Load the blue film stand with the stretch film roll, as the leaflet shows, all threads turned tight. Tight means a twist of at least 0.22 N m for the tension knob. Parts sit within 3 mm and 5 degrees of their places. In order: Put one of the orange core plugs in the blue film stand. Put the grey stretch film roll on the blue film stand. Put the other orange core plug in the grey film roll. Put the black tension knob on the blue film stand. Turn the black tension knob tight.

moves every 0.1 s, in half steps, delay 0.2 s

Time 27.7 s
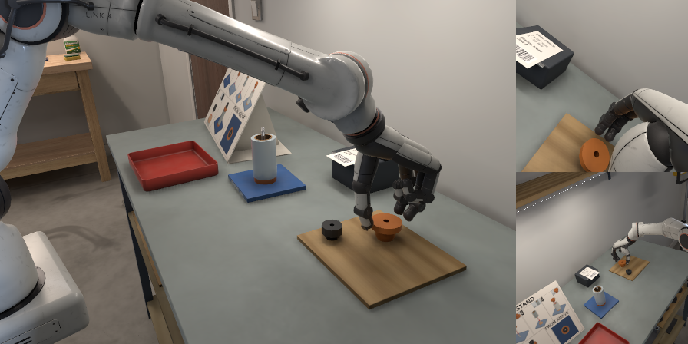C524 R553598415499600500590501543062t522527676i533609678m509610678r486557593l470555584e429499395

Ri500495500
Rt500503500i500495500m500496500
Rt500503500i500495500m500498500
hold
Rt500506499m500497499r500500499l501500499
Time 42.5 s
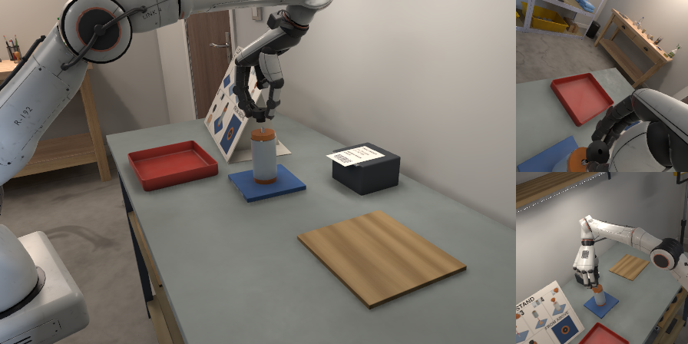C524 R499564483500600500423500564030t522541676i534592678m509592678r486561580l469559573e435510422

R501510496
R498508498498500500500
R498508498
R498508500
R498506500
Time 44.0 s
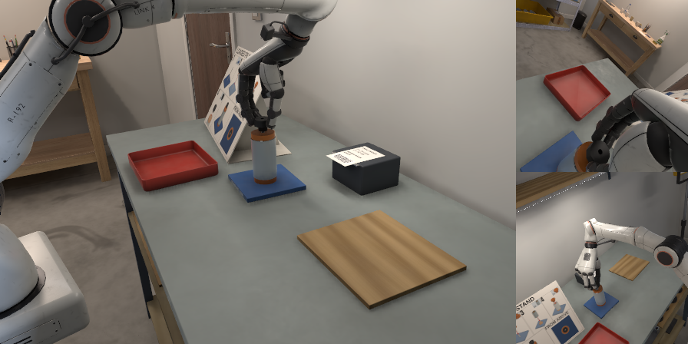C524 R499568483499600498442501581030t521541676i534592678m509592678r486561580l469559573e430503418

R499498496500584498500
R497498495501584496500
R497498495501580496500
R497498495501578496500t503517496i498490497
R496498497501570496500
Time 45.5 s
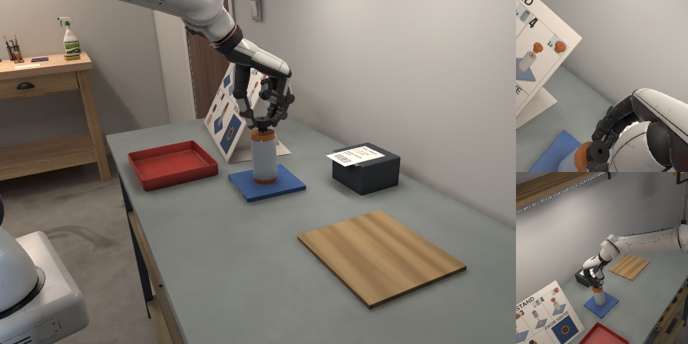C524 R498568482499600502592500538030t522541676i534593678m509592678r486561580l469559573e389484404

R496500499496564499500
R496500499498572500500
R496500501498578502500
R496500501498580502500
R496500501496582501500
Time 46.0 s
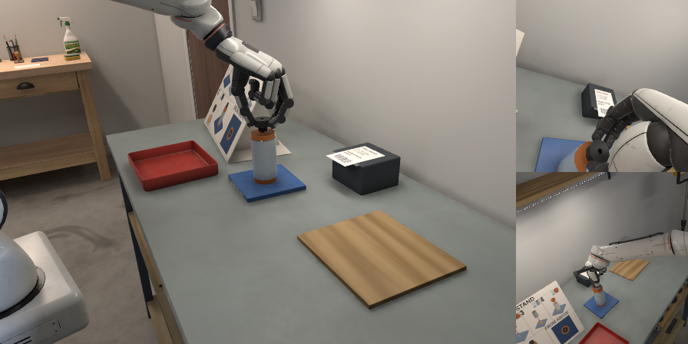C524 R498568482500600502597501477030t523542676i534593678m509592678r486561580l469559573e394486412

R498500502496584501500
R498500502498586502500
R498500502499582504500
R498502500499578504500
R498502500497574504500t500508498i499494498m500497499
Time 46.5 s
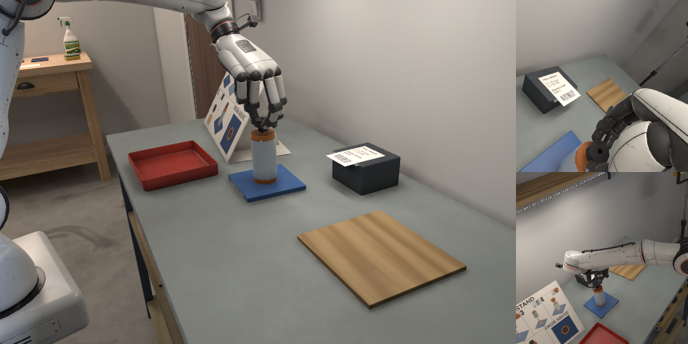C524 R498568483502600501553500415030t523542676i534593678m509592678r486561580l469559573e408496430

R498502500497568504500t500501500i500499500m500499500
R498502500500556502500t500499500i500501500m500501500
R498502500502532502500t500499500i500502500m500502500
Rt500498500i500502500m500502500
Rt500497500i500502500m500503500
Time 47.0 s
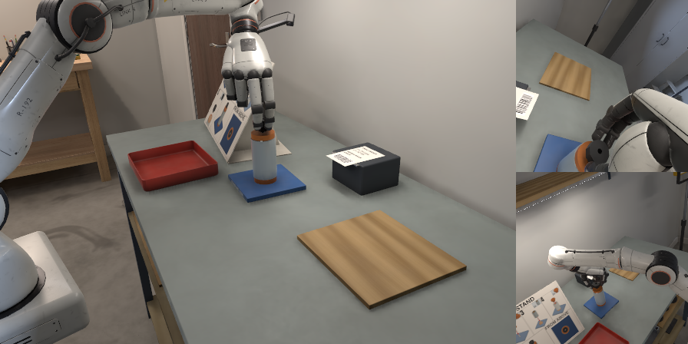C524 R498568483502600500502500400034t523540677i534595678m509594678r486561580l469559573e421510441

Rt499494500i499506500m500506500r500498503l501498503
Rm500505500r500497509l500498505
Rt499496500i499502500r500499507l501496506
R498498498500490500500r500499504l501498507
R501496496500468500500r500500503
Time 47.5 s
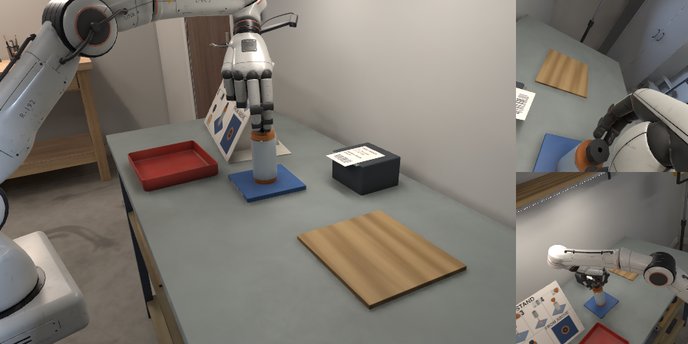C524 R498568483501600500501500400046t522534677i534601678m509600678r486558587l469556577e422510441

R501494496500446500500l500501504
R498492498500430498500r500500503l500500503
R498494500502424498500r500500503
R498494498502422498500r500500503
R498496498502420498500r500500503
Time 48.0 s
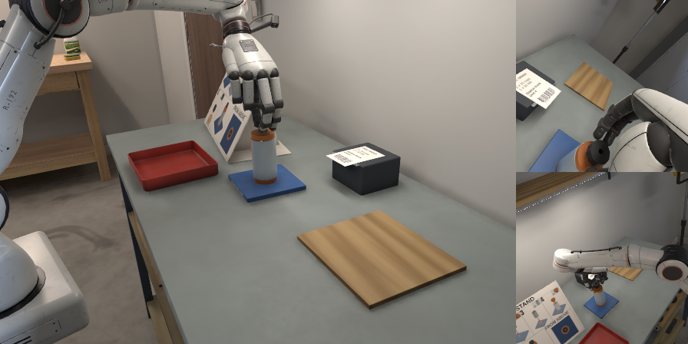C524 R499568483499600500556501417046t522533677i533600678m509600678r486558591l469555584e410498432

R496494497502420498500r500499502
R496494497502420498500
R497494495503418496500
R499496496503420496500
R499496496504422499500
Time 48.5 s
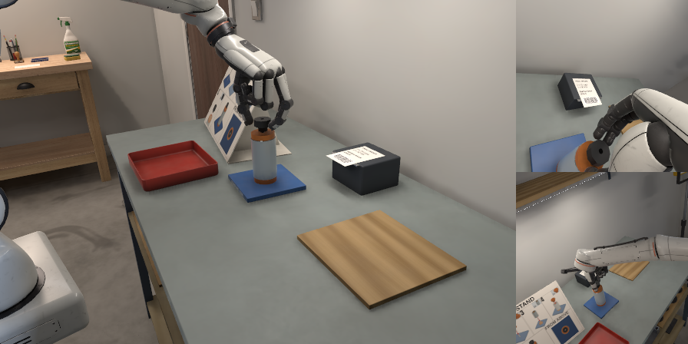C524 R498568483499600499596501472046t522533677i533600678m509600678r486557594l470555584e396487414

R499496496504426499500
R499494496504434499500
R499494496504442499500
R501496496504446499500
R501496496502450498500
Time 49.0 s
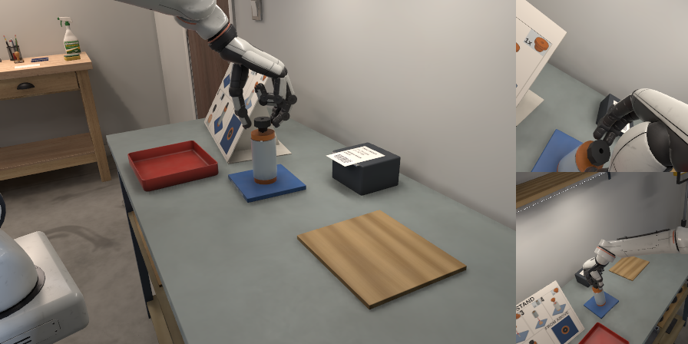C524 R498568483499600499591501541046t522533677i533600678m509600678r486557594l470555584e390484405

R501498496502452498500
R501498496504452501500
R501498496504452501500
R502496498504450501500
R500496498502448500500
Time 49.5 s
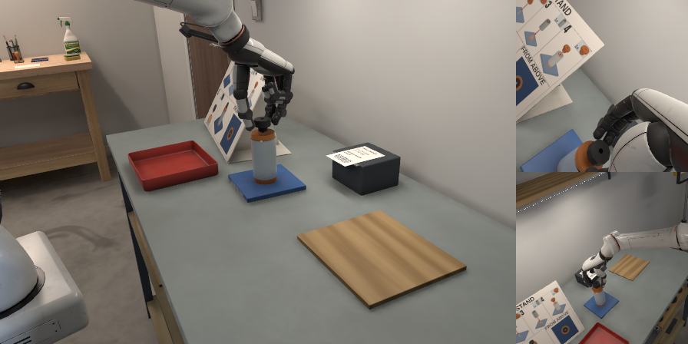C524 R498568482500600499563500577046t522533677i533600678m509600678r486557594l470555584e393484404

R502498498502442500500
R500498498502438502500
R500500498502432502500
R500500498502426502500
R502500498502422502500
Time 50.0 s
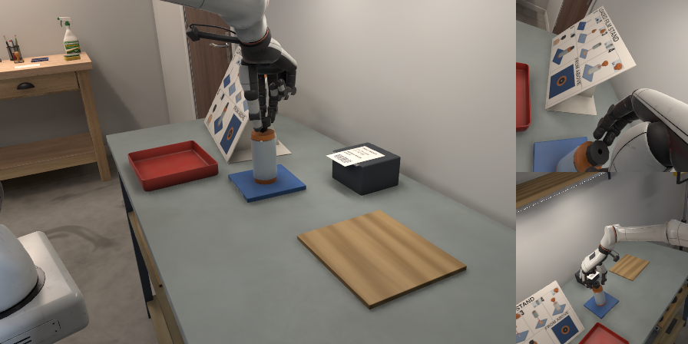C524 R498568482501600499517500598046t522533677i533600678m509600678r486557594l470555584e405488407

R500500498501418504500
R500500498499420504500
R500500500499420504500
R500500500499424504500t500505500i500495500m500495500
R500500500497430504500
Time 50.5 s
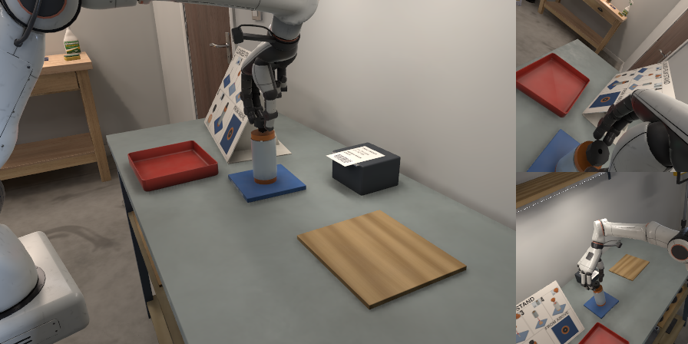C524 R499568482502600501446500584046t522533677i533600678m509600678r486557594l470555584e426500415

R498500502497444504500i500494500m500495500
Rt499504500i500499500m500495500
R498500500497498504500t499504500m500495500
R498500498498510502500m500499500
R498500498498522500500t500503499i500497499m500498499
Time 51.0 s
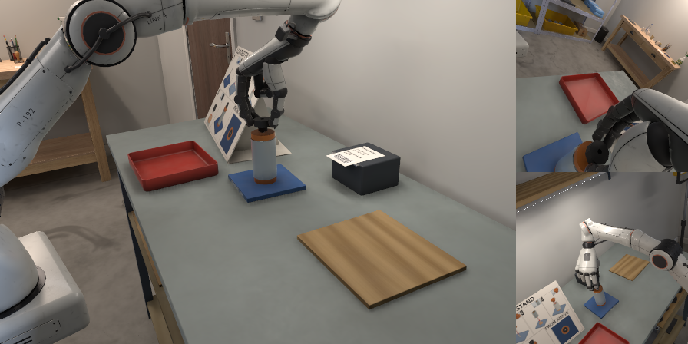C524 R499568483500600501418500558034t521539677i533595678m509593678r486557594l470555584e437511423

R497498495498544500500t502513496i499491498m499493497r500501497l501501498
R497498495500564500500t503522493i499487497m499487495r500500496l501501496
R499496496502576498500t504524493i499488497r500500496
R499494496502582498500t504524493i498488497m500488496r500500496l501501496
R496494497503584496500r500500496l501501497
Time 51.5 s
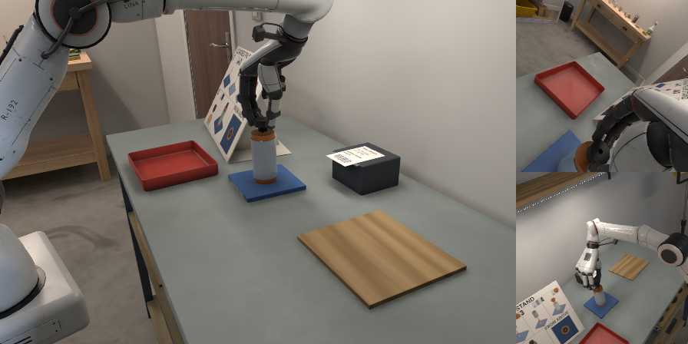C524 R499569483499600499459501591029t520542676i534593678m508591677r486557590l470556581e426500415

R496494497503584496500t504522494i498488497r500500496l501501497
R496494497501582496500m500490496r499501496l500501497
R496494497501578496500t504520494i499490497m500491496r499501496l500501497
R494494497501568494500t504518495m500491497r499501496l500501497
R494494497501560496500t504517496i498491498m500492497r500501496l500501497
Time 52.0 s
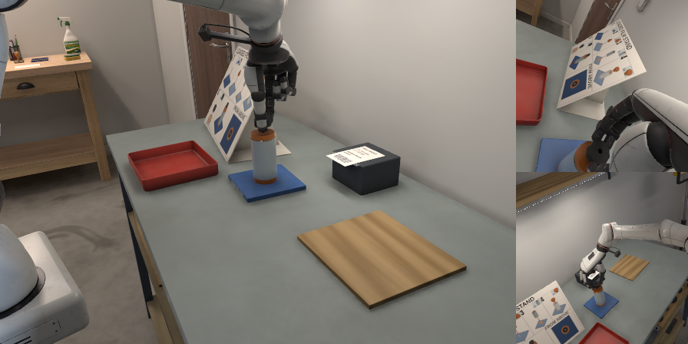C524 R499569482498600500532501595029t520542676i534593678m509591678r486558584l470558575e404487407

R496494499501556496500t504516496
R496494499498554498500t504515496r500502498l500501498
R496494499498550498500m500492497
R496496499498548498500t503514496m500493497r499502499
R494496499498548498500i498492498
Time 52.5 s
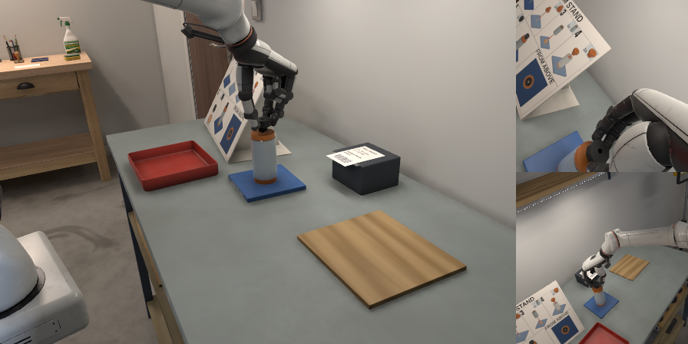C524 R498569482499600500571501570030t521541676i534593678m509592678r486560580l469559572e393484404

R496496499498548498500
R496496499498550498500r500501499
R496496501498552500500i499491497
R496496501498556500500t503515496
R498496502496562499500t504516496i499490497m499492497
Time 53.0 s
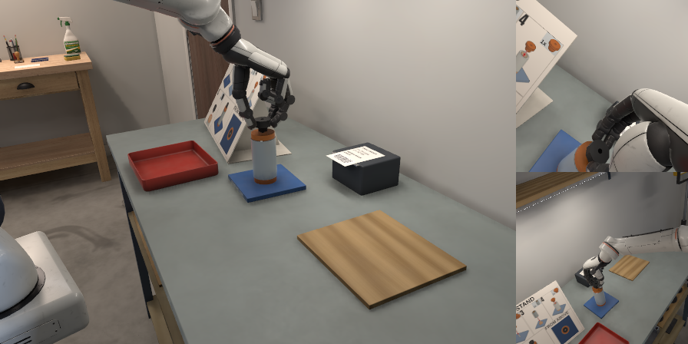C524 R498569482499600501595500531030t521542676i534594678m509592678r486561579l469560572e390484404

R498496502496570499500t504517496m499491497
R498496502496578499500t504518495i498489497
R498496502498582500500m500491497
R500496502498584500500
R500496502496584501500m500492497
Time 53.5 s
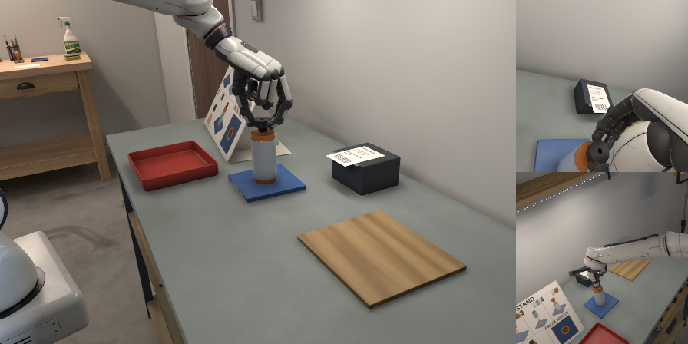C524 R498569483500600501594500465029t521542676i534593678m508591678r486561579l469560572e396487415

R500496502496584501500
R500496500498582502500
R500498500500580502500t503516496i498490498
R502498500500574502500t501508498i499495499m500497499
R502498498497566504500t500499500i500500499m500501500
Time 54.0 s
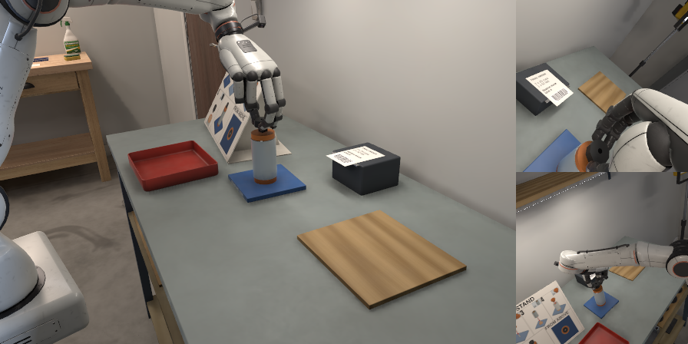C524 R498568483501600501542500409029t522542676i534593678m508591678r486561579l469560572e411499433

R500498498499552504500i500501500
R500498500500528502500t501499500i500502500m500501500
Rt501498500i500502500m500502500
R498500498t501497500i500503500m500503500
Rt500494500i500506500m500507499r500499502l500499502
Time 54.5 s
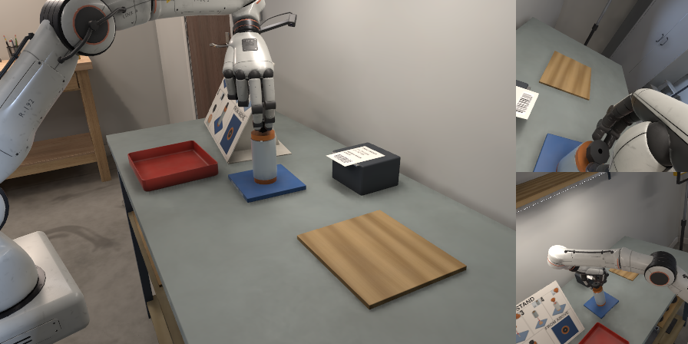C524 R499568483500600500505500400035t521539676i534596678m508595678r486561579l469560572e421510441

Ri500504500r500497509l501497508
Rt500496500i500501500m501503500r500498507l501498506
R498498498500484500500r500499504l501498508
R498496498500460500500r500498505l501499506
R496494497502442500500l501498504
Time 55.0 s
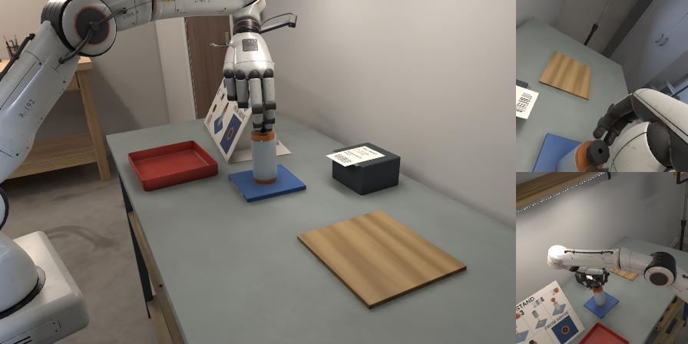C524 R499569483500600499510499401046t521533676i534600678m509600678r486558587l469557579e420509441

R496496497502430498500r500498504l500500502
R498496498502424498500r500500503l500500501
R496494499502420498500
R496494497502416498500r500501502l501500501
R496494497503414496500
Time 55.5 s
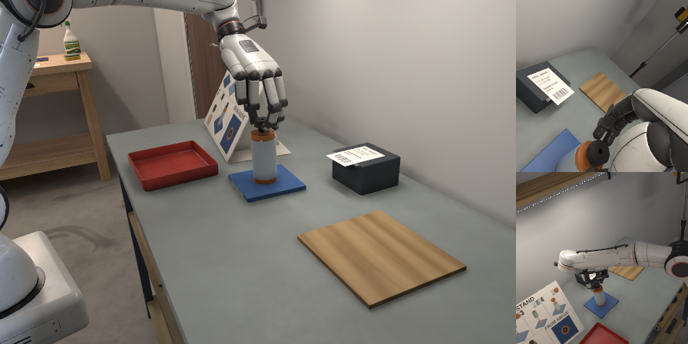C524 R498569483498600499568500427046t521533676i534599678m509600678r486556593l469556584e406494427

R498494498505414497500i500501500
R499496496504414499500
R499494496504416499500
R499494496504426499500
R499494496505434497500
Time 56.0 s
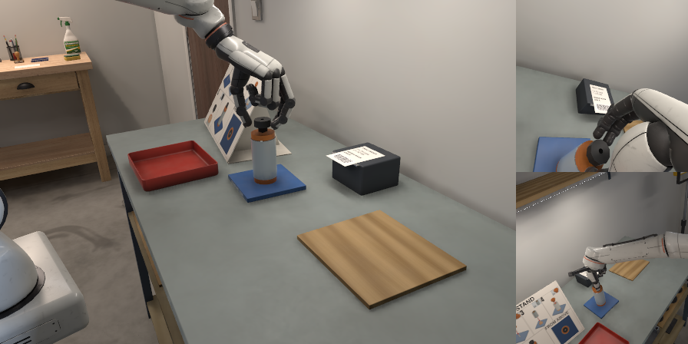C524 R498569483498600498600502498046t521533676i534600678m509600678r486557594l470556585e393485410

R499496496504442499500
R499496496504448499500
R501496496504452499500
R503496496504454499500
R503496496504454501500
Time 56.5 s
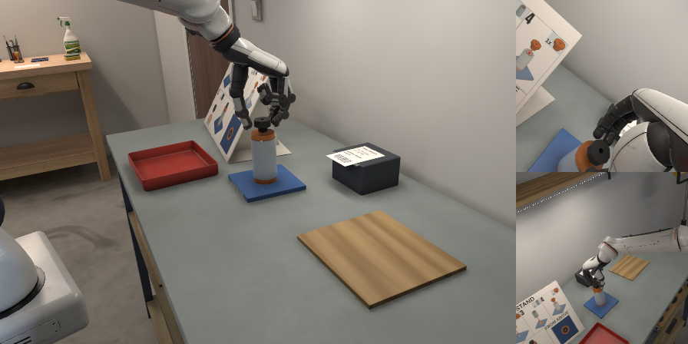C524 R498568482500600499587501550046t521533676i534600678m509600678r486557594l470556585e390484404

R500498498502452500500
R500498498502450500500
R500496498504448501500
R500498498504442501500
R500498498502438500500
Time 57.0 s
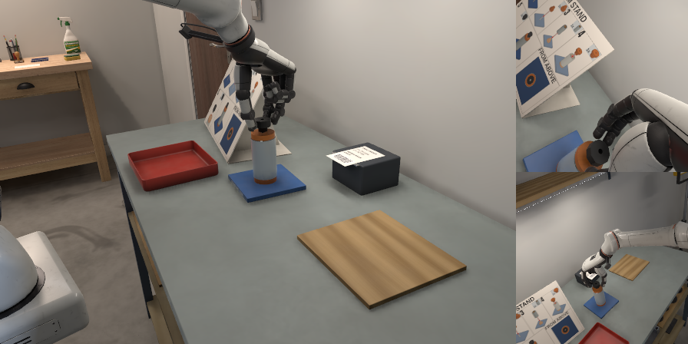C524 R498568482501600499550500586046t521533676i534600678m509600678r486557594l470556585e395485404

R502498498502434502500
R502498498502428502500
R502500498502422502500
R500500498501416504500
R500500498499416504500
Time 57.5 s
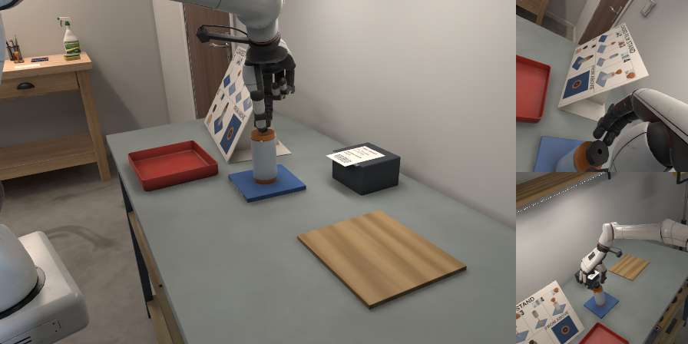C524 R499568482502600500493500600046t521533676i534600678m509600678r486557594l470556585e412491409

R500500500499418504500
R500500502499422504500t500504500i500495500m500495500
R500500500499426504500t500510500i500490500
R498500500497440504500i500494500m500495500
R498500502497470504500t500503500i499495500m500495500
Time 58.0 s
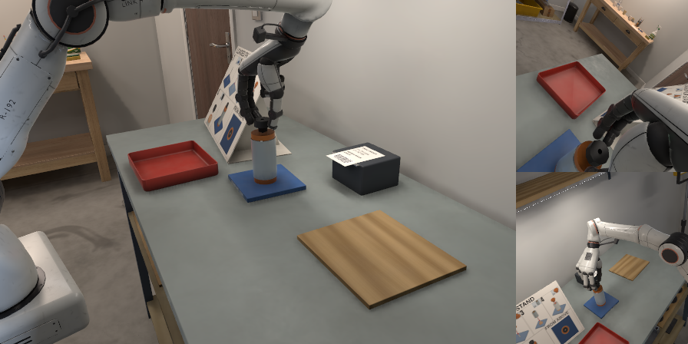C524 R499568482502600501427500568038t522537676i534596678m509596678r486557594l470556585e433507420

R498500500497496504500i499498500m500499500
R498500500498508502500t500511497i499492498m499495498r500501498l500500498
R498500498498520502500t502522493i498488496m499491496r500500496l501500496
R498500498498542500500t502523493r500500496
R498498498500562500500t503523494i498488497m500492497r500500496l501501496
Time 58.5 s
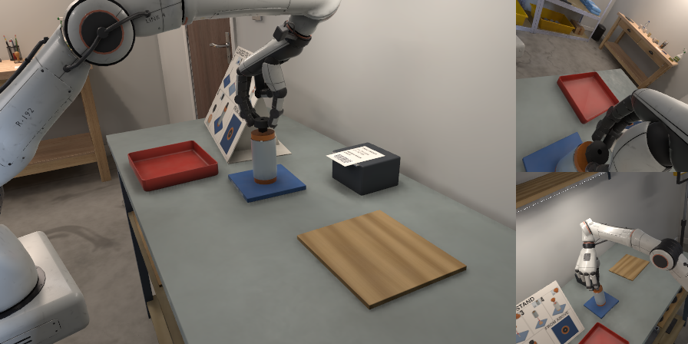C524 R499568483500600500422500563030t520541676i534593678m508592677r486557592l470556583e435510422

R496496497502574498500t504525492i498486496m500490496r500500496l501501496
R496496497502582498500t504526492r500500496
R496496497503584496500t504524492r500501496l500501497
R496496497503584496500t504523493i498487496m500491497r499501496l500501497
R496496497501580496500
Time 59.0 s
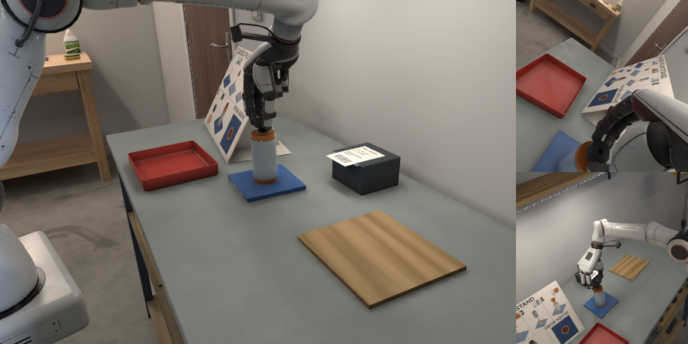C524 R499568482498600499487501599029t520542676i534593678m509592677r486557585l470557577e418494411

R496496497501578496500t504522494i498488497m500492498r499501496l500501497
R496496497501570496500l500501497
R496496497501562496500t504521494r500502498
R496496499499558496500t504520494m500492497r500502499l500501499
R496496499499554496500t503518495i498488497m500493498r500502499
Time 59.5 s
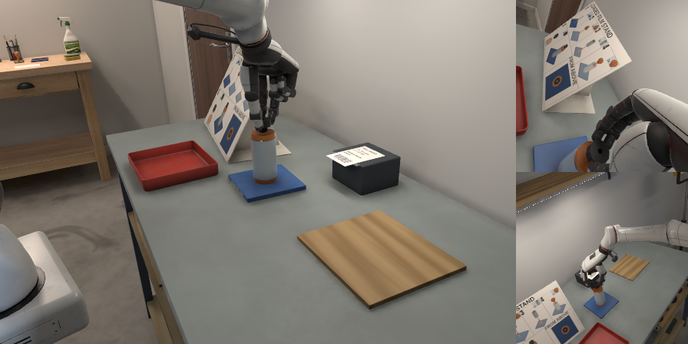C524 R498569482498600500546501589029t521542676i534593678m509592677r486559580l469559573e399486405

R496496499499550496500i498489497r499502499
R496498499498548498500t503517495m500494498
R496498499498548500500
R498498500498548500500
R496498499498548498500t503516496
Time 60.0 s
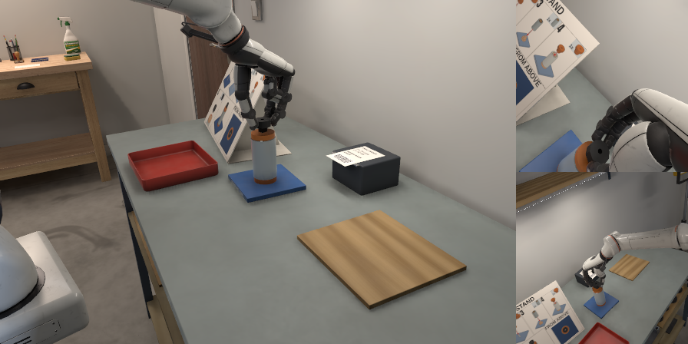C524 R498568482499600501582500557030t521542676i534593678m509592677r485561580l469560572e391484403

R496498499498552500500
R498498500496556499500t503517495
R498498500496562499500
R498498500498568500500
R498498500498576500500
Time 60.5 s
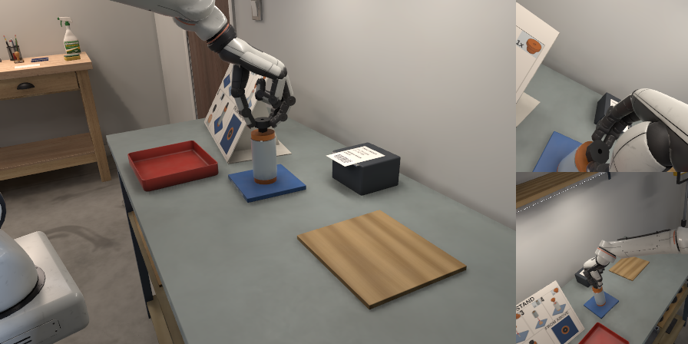C524 R498568483500600501600500503030t521542676i534593678m509592677r485561580l469560572e391484407

R498498502496582501500
R500498502496584501500
R500498500498584502500
R500500500498582502500
R500500500497582504500t504518495
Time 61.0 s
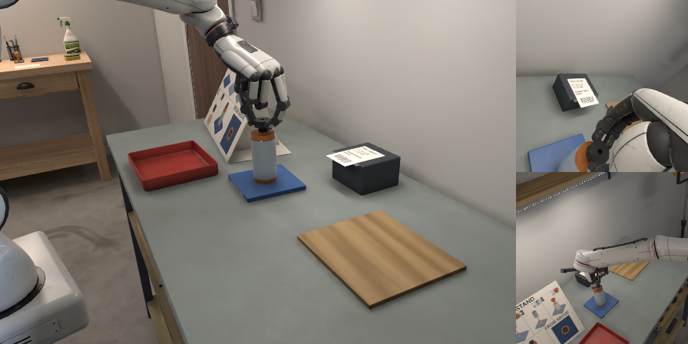C524 R498568483501600501579500438030t521542676i534593678m509592677r485561580l469560572e401490422

R500500500497580504500
R500500498498574502500t502509498i499494499m500497499
R500500498500566502500t499500500i500499500m500499500
R500500498500554502500t500499500i500501500m500501500
R500500498499530504500t500498500i500502500m500502500
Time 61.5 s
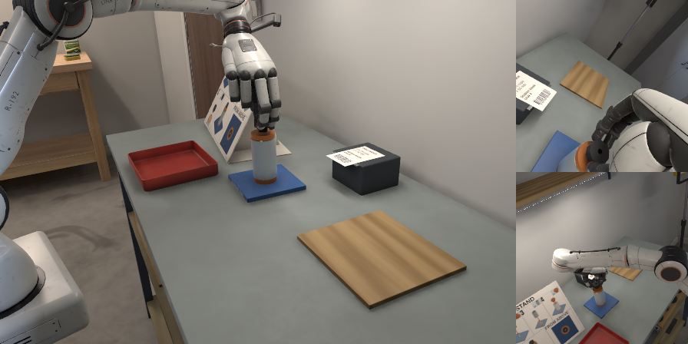C524 R499568483501600500519500402031t521541676i534594678m509593677r485561580l469560572e417505438

R498502500t501499500i500503500m500502500
Rt501498500i500503500m500503500
R498500498500500500500t501495500i500504500m500505500r500497504l501497503
Rt501494500r501495505l500498504
Ri499502500r500498508l501497508
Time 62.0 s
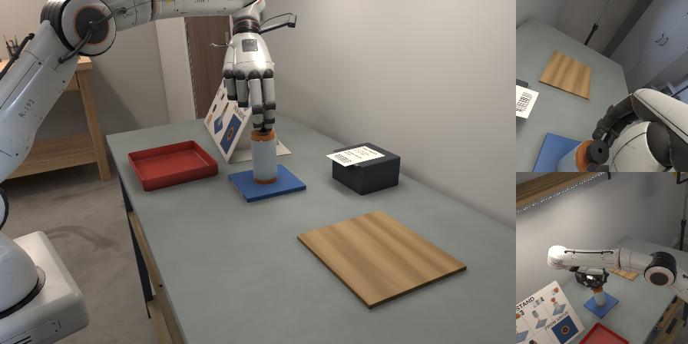C524 R499568483500600500506500400039t521537676i534598678m509597678r485560580l469559573e421510441

R499498496500492500500r500499505l501500505
R499496496500470500500r500500504l501500503
R498496498502448500500r500500503l501500502
R496496499502434500500r500500503l500500502
R496496499502428498500r500500503l500500502
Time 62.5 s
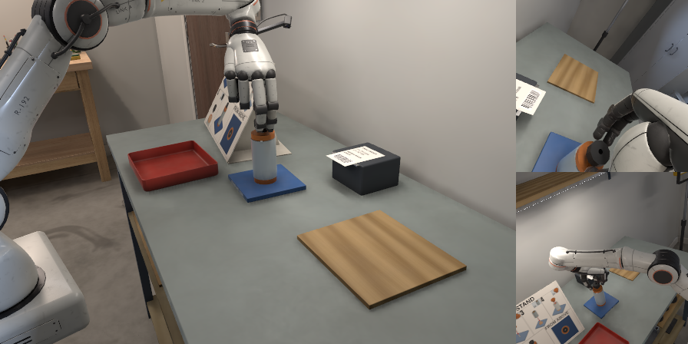C524 R499569483499600500527500404045t521533676i533600678m509600678r486557589l469557580e416504437

R496494497502422498500r500500503l500500502
R498494498502418498500r500500503
R498494498502416498500l501499502
R497496495503414496500
R497496495503414496500
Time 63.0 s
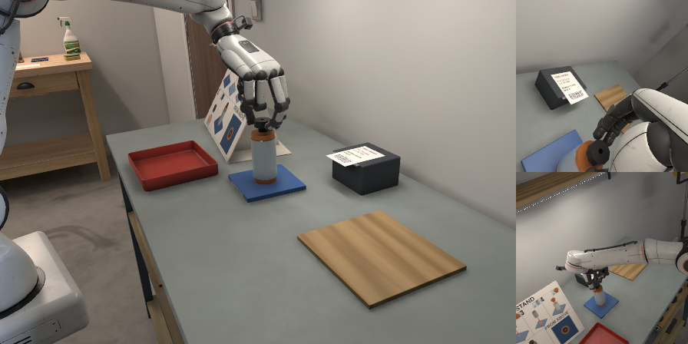C524 R498569483498600499589501454045t521533676i533600678m509600678r486557594l470556584e401490421

R497496495504416499500
R499494496504422499500
R499494496504432499500
R501496496504438499500
R501496496504446499500
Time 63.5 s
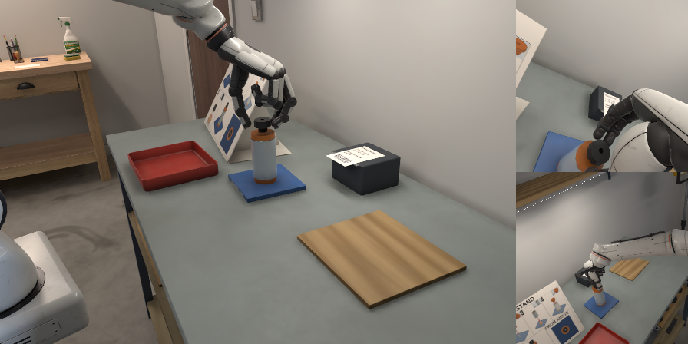C524 R498569483499600498598501519045t521533676i533600678m509600678r486557594l470556584e391484406

R501496494504452499500
R501496496504452499500
R501498496502452500500
R501498496502452500500
R502498498504450501500
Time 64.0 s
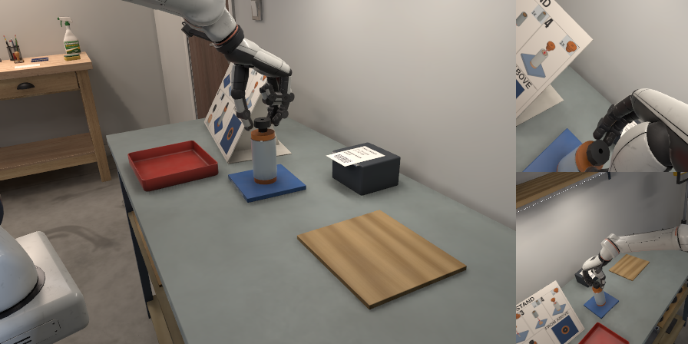C524 R498569482500600499578501562045t521533676i533600678m509600678r486557594l470556584e391484404

R502496498504450501500
R500498498502446500500
R500498498502442500500
R502498498502436502500
R502498498502430502500
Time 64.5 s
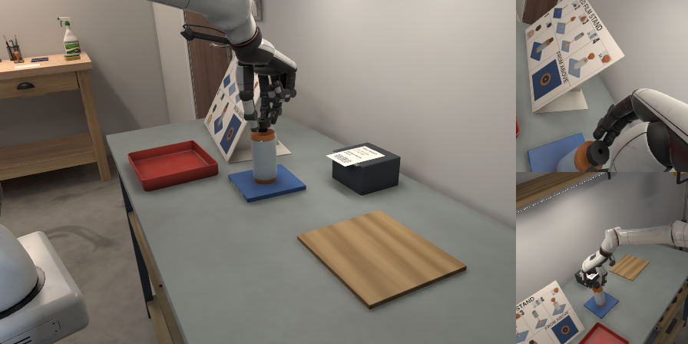C524 R498568482501600499539500592045t521533676i533600678m509600678r486557594l470556584e399486405

R500500498502424502500
R500500498501420504500
R500500500501416504500
R500500498499416504500
R500500498499418504500t500501501i500496500m500498501
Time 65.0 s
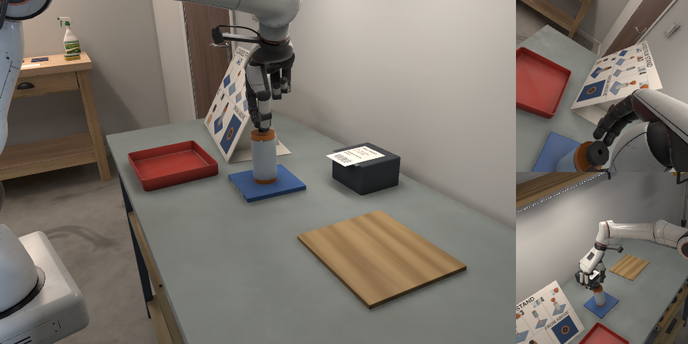C524 R499568482502600500469500595045t521533676i533600678m509600678r486557594l470556584e419495412

R500500500499424504500t500507501i500494500m500492501
R500502502497432504500t500510500i500494500m500495500
R498500502497456504500t500506500i500494500m500494500
R498500500497486504500t500501499i500498499m500498499
R498500498497504504500t500508498i500495498m500495498r500501498l500500499
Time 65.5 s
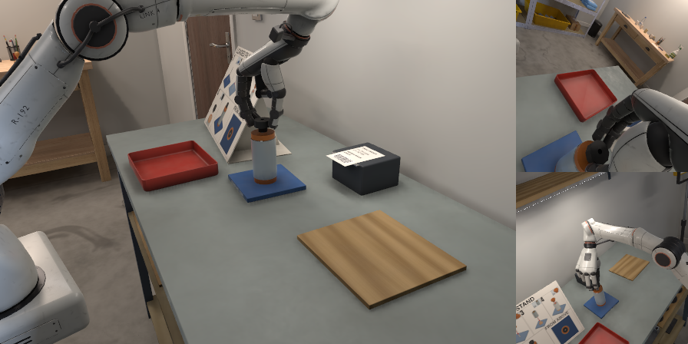C524 R499568483501600501418500558033t522540677i534594679m509594678r486557594l470556584e436511422

R498500498498514502500t501517495i499491497m500492496r500500496l501500496
R498498498498534500500t502523493i499488497m499489496r500500496
R496498497500556500500t503524493i498488497m499489496r500500496l501501496
R497496495502570500500t504524493i498488497m499489496r500500496l501501496
R497496495502578498500r500500496
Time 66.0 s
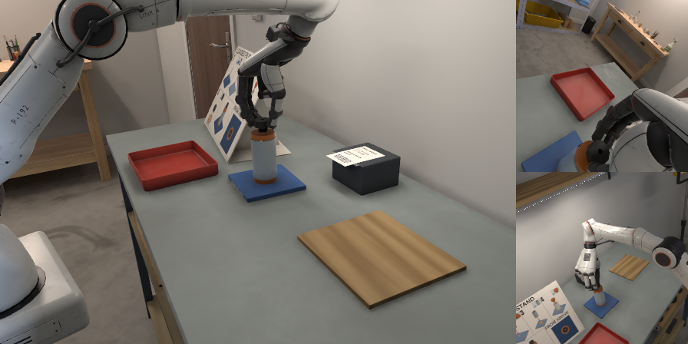C524 R499569483500600499434501575029t520542676i534592678m509591677r486557589l470556580e431505419

R496496497503584496500t505522494m500490497r500501496l500501497
R496496497503586496500t505521494i498489497r500501496l500501497
R496496497501582496500
R496496497501578496500t504519495i498490497m500492497r500501496l500501497
R496496497501574496500t504518495
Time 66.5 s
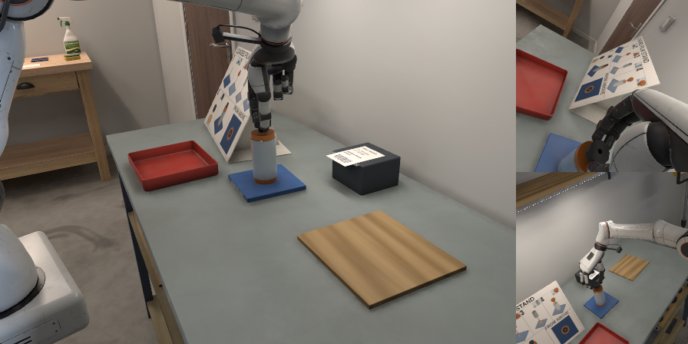C524 R499569482499600499504501600029t520541676i533593678m509591677r486558583l470558575e410490409

R494496497501566496500r499501498l500501498
R494496497501560496500i499491498m500493498r499502498l500501499
R496496499501556496500
R496496499498552498500
R496496499498550498500
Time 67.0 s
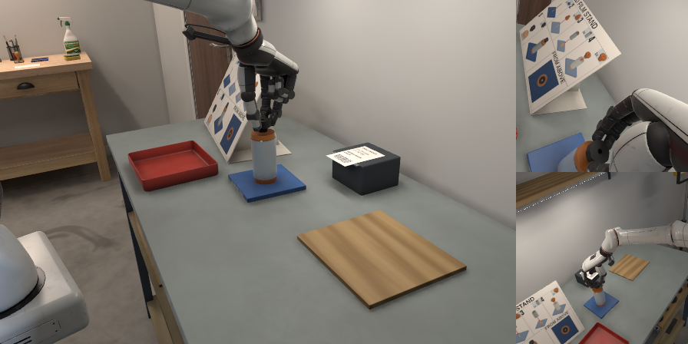C524 R498569482499600500561500579029t521541676i534593678m509591678r486560580l469559573e395485404

R496496499498548498500t503516496r500502499
R496496499498546498500
R496498499498548500500t503515496
R496498499498550500500m500493497
R496498501498554500500t503514496
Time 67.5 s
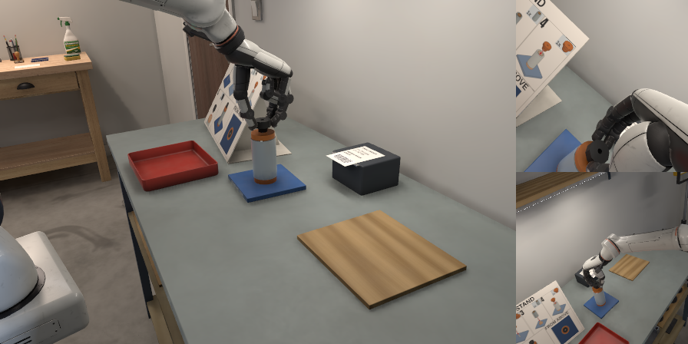C524 R498569482499600501590500544030t521542676i534593678m509591678r486561579l469559572e390484404

R496498501498560500500
R498498502498564500500
R498498502498572500500t503515496
R498498502496582501500
R498498502496584501500t504517496
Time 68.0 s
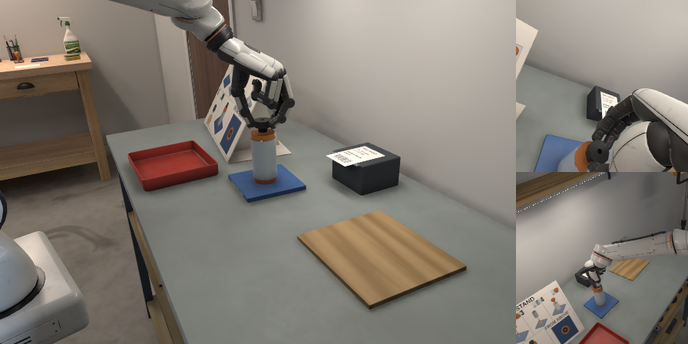C524 R498569482500600502599500488030t521541676i534593678m509591677r486561579l469559572e393485410

R500498502498584502500
R500498502498582502500
R500498502498582502500
R500500502498582502500t503515496
R500500500498578502500t502510498i499494499m500496499
